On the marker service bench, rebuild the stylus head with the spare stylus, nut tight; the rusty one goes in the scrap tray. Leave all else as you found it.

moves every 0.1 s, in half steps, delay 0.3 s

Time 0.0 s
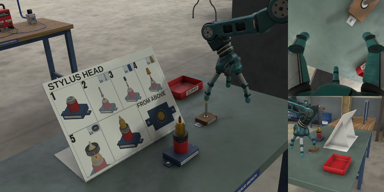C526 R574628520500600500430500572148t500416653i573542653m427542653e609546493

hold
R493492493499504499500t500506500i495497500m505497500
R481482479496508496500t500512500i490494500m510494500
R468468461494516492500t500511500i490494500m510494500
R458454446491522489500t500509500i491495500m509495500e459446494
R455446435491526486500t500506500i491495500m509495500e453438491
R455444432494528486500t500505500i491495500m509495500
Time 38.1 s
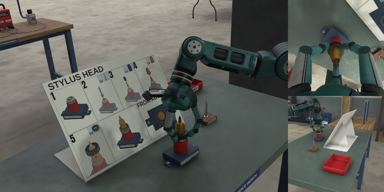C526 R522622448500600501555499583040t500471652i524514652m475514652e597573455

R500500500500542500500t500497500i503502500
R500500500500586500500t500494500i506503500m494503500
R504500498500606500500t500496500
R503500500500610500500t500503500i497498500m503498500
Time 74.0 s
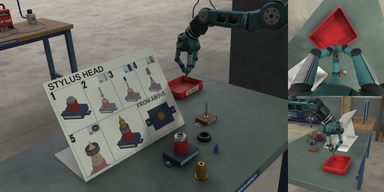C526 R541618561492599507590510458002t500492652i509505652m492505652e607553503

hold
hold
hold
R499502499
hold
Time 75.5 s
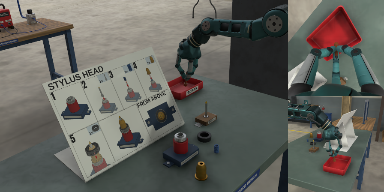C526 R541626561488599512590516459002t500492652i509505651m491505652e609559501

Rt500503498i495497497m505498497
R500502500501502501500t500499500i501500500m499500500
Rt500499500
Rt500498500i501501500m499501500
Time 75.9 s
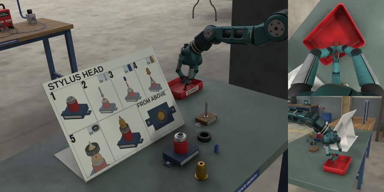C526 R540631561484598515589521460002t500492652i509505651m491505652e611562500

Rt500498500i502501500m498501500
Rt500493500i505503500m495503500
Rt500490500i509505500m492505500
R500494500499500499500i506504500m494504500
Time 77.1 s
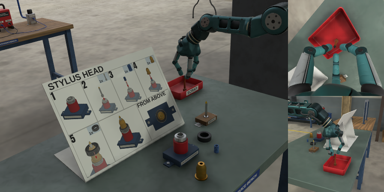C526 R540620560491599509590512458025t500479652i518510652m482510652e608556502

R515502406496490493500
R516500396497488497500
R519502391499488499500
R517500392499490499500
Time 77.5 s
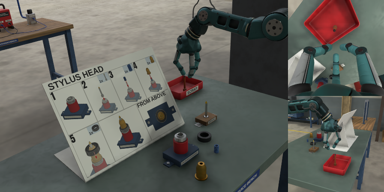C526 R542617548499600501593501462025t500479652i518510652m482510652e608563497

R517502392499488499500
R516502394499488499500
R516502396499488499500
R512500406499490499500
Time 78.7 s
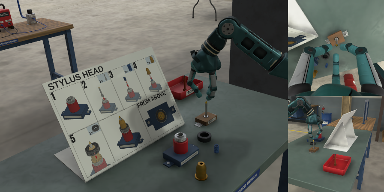C526 R550617498500600500598500480025t500479652i518510652m482510652e619590469

R504530501t500501500i499500500m501499500
R503544500t500503499i496498498m505497498
R500550500t500507497i491495496m509495496
R500548500t500503501i498499501m502499501
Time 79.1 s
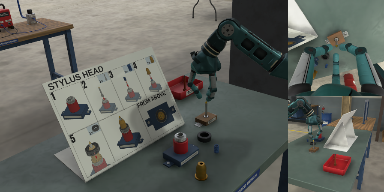C526 R550619498501600500598499480021t500481652i517510652m484509651e620590469

R500538500m500500502
R500520500t500500502i501501503m499501503
Rt500504501i498499501m502499501
Rt500505500i496498500m504498500
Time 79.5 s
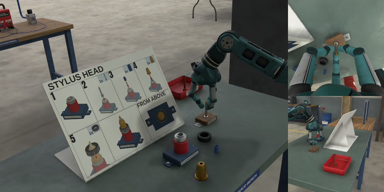C526 R550629498501600500598499480011t500485651i512507650m489507651e623592467

Rt500505500i496498500m504498500
Rt500505500i496498500m504497500
R500494500t500503500i496498500m504497500
R500486500t500505497i493496496m507496496
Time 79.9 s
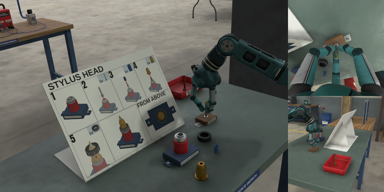C526 R550631498500600500598500480007t500489653i511506652m490506653e624593467

R500472500t500510493i486492490m514492490
R500456500t500515491i481489486m519489486
R497438497500498500500t500514492m518490487
R494422492500496500500i483490488
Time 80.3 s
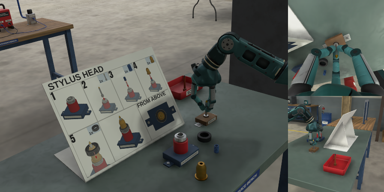C526 R550628498500600500598500480003t500491652i509505652m492505653e623593467

R485422475500494500500
R475438454500490500500
R463460434500484500500
R454482418500480500500
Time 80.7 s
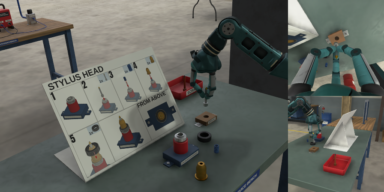C526 R550614497500600500598500482002t500491652i509505652m492505652e620590468

R448496409499478499500
R448500406499478499500
R448498406500478500500
R450500408499478501500
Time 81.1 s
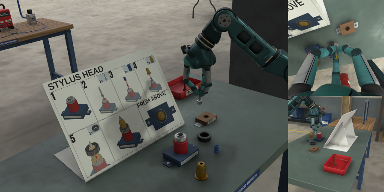C526 R540607479500600500600500496002t500491652i509505652m492505652e610585463

R450500411499478501500
R451498415499480501500
R462498430499484501500
R475500454499488501500
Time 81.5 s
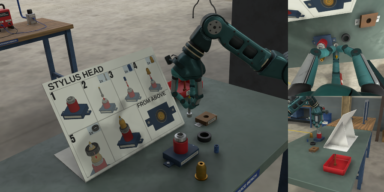C526 R528607459501600500599499513002t500491652i509505652m492505652e604581454

R487500476
R496500490
hold
hold
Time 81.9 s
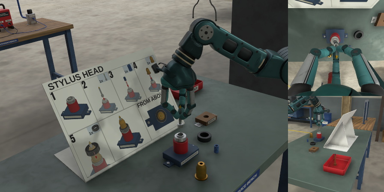C526 R522607448501600500598500522002t500491652i509505652m492505652e600577450

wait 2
R501498501
hold
R500500503
hold
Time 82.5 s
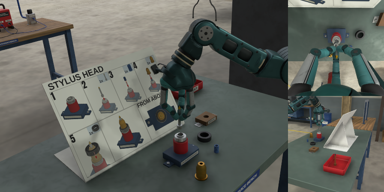C526 R522607448500600499598500522002t500491652i509505652m492505652e600577450

hold
hold
R501510499
R501522499
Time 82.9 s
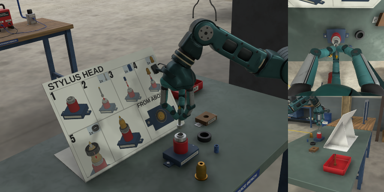C526 R522607448500600499598500521002t500491652i509505652m492505652e600577450

R503526500
R501522499
R501516499
R500514500
R499512501
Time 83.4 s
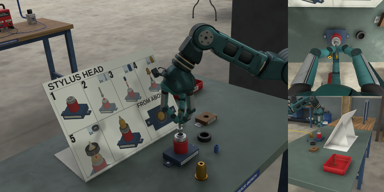C526 R522612448500600499598500521002t500491652i509505652m492505652e601578450

R500512500t500510495i487492492m514492491
R501508501t500503498i495497497m505497497
Rt500499500i501500500m499500500
Rt500499500
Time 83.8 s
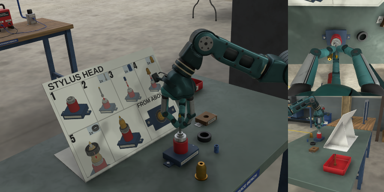C526 R522614448500600499598500522002t500491652i509505652m492505652e602579449

R500500500t500498500i501501500m499501500
Rt500498500i502501500m498501500
Rt500494500i505503500m494503500
Rt500492500i507504500m492504500
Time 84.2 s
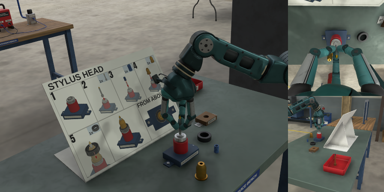C526 R522615448500600499598500521006t500489652i510506652m491505652e602579450

Ri505503500
hold
R500498500t500497500i502501500m498501500
R500486500t500495500i504502500m496502500
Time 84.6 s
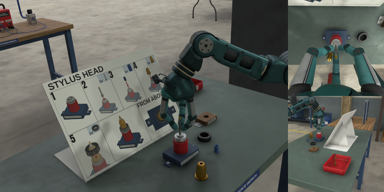C526 R522616448500600499598500521019t500482652i516509652m485509652e602579450

R500470500
R500452500
R503442500
R518452501501494499500
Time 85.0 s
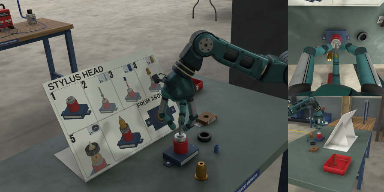C526 R522614448500600499598500521026t500479652i518510652m482511652e602579450

R538470503501488499500
R568486507500480500500
R591498509500472500500
R594516509500470500500
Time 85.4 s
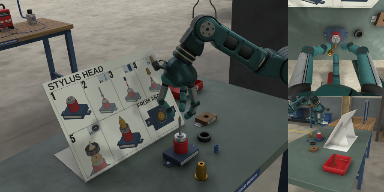C526 R524604448500600500597500523031t500476652i521512652m479512652e600577450

R582534507500474497500
R561564503500482497500
R538588503500488497500
R518598501
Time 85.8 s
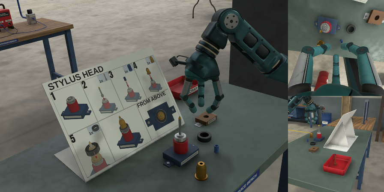C526 R541603449499600500592501540032t500476652i521512652m479512652e610586452

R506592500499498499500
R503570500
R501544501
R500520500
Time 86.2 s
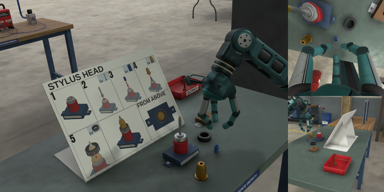C526 R550620450500600500587500549032t500476652i521512652m479512652e622595452

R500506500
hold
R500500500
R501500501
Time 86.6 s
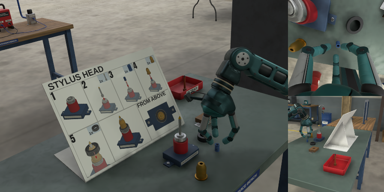C526 R550631450500600500587500549032t500476652i521512652m479512652e626597452

R504500510
R510500521
R518500536500502500500
R522500546
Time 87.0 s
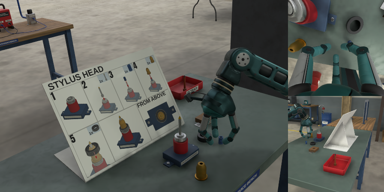C526 R550631450500600500587500549032t500476652i521512652m479512652e627597452

R521500542500502500500
R513500529
R506500514
hold
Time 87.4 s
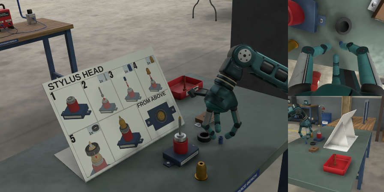C526 R554631458500600500588500548032t500476652i521512652m479512652e629598454

hold
hold
hold
R501506501i499499500m502499500
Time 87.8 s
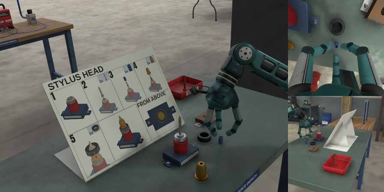C526 R555631461500600500588500548032t500476652i521512652m479512652e630598455

R501516501t500504499i494497498m506496498
R501528501t500501500i499499500m501499500
R500534500t500504499i495497498m505497498
R500530500t500500501i501500501m500500501
R500522500t500506501i496497501m505497501
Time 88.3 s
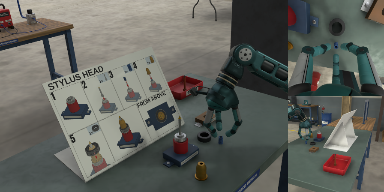C526 R555633461500600500588500548026t500477652i518510651m482510652e631599455

Rt500510501i493496501m507496501
Rt500502499i498499499m502499499
R500500500t500506497i491495496m509495496
Rt500502499i498499499m502499499
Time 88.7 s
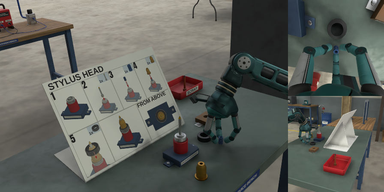C526 R555639461500600500588500548023t500479652i517510652m484509652e632599455

R500498500t500507499i493496498m507496498
R500486500t500510496i489494494m511493494
R500466500t500511495i487492493m514492492
R500438500t500511495
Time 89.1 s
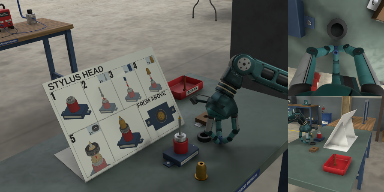C526 R555639461500600500588500548011t500485651i512507651m489507651e633599455

R496414499
R484402493
R470402488
R456408483
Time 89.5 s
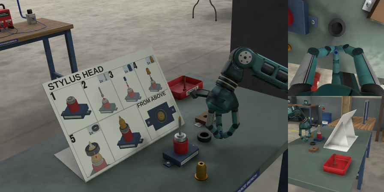C526 R556632461500600500588500548009t500487652i511506651m489506652e631598455

R444418477
R429436470
R416456467
R410478464
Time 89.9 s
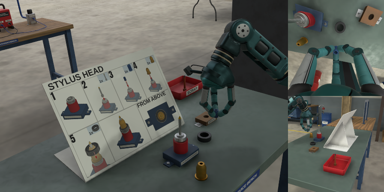C526 R548609458500600500588500548009t500487652i511506652m489506652e614589456

R413494464
R434500473
R459502483
R480502492
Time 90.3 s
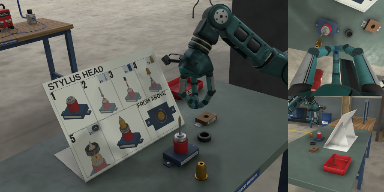C526 R530601451501600500588499548009t500487652i511506652m489506652e599576453

hold
hold
hold
R501512501
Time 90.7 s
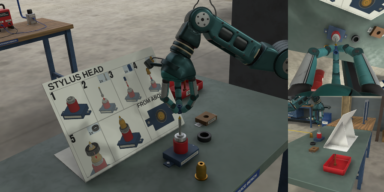C526 R522601448501600500588499548009t500487652i511506652m489506652e596573452

R501522501
R501528501
R501530501
R500538500
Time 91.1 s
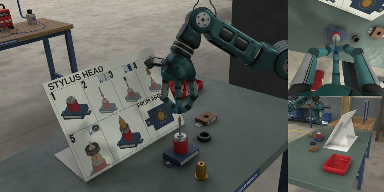C526 R522602448500600500588500548009t500487652i511506652m489506652e597573452

R500546500i487494493m513494493
R500548500
R500542500i487494493m513494493
R500532500i487494493m513494493
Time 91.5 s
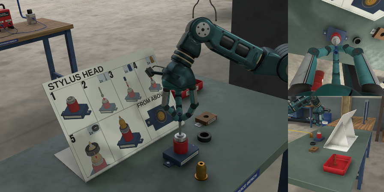C526 R522610448500600500588500548009t500487652i511506652m489506652e600577452

R501520501t500508496i490495495m510495495
R500508500t500503499i497498499m504498499
R500502500t500499500i501500500m499500500
Rt500499500i501501500
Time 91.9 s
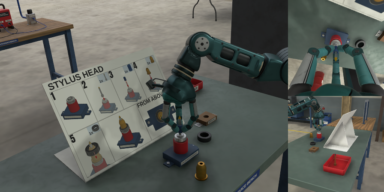C526 R522618448501600500588500548009t500487652i511506651m489506652e601578452

R500500500500502500500t500498499i501501499m498501499
Rt500498499i502501499
Rt500494500i505503500m495503500
Rt500494501i506503501m494503501
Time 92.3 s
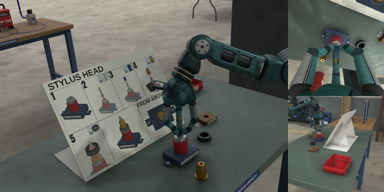C526 R522619448500600500588500548012t500485653i513507652m488507652e601579452

hold
R500498500m497502500
R500486500t500493500i506504500m493504500
R500470500t500491500i508505500m492505500
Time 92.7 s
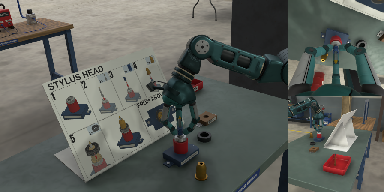C526 R522619448500600500588500547024t500479653i517510652m483510652e601579452

R500448500
R501432499
R504438496
R508454486
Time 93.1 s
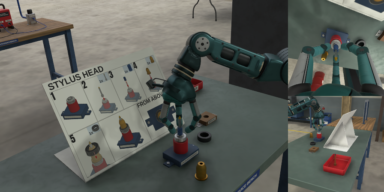C526 R522616448500600500588500547036t500473653i522513652m478513652e601578452

R519476460500498500500
R530490434
R536504419500498500500
R536514416500498500500
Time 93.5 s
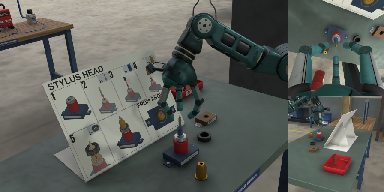C526 R524603446500600500588500547044t500469653i527515652m474515652e599576450

R532540429
R524564449500498497500
R514580471
R505584486
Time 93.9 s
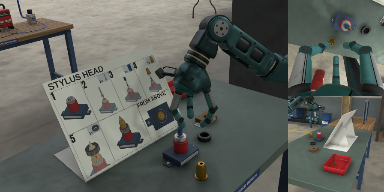C526 R530604431499600500587501548044t500469653i527515652m474515652e603580443

R503568494499500501500
R501542499
R501520501
R501506501
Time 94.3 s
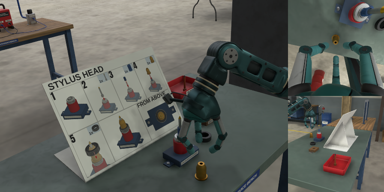C526 R533620423501600500587499549044t500469653i527515652m474515652e609586440

hold
hold
hold
hold
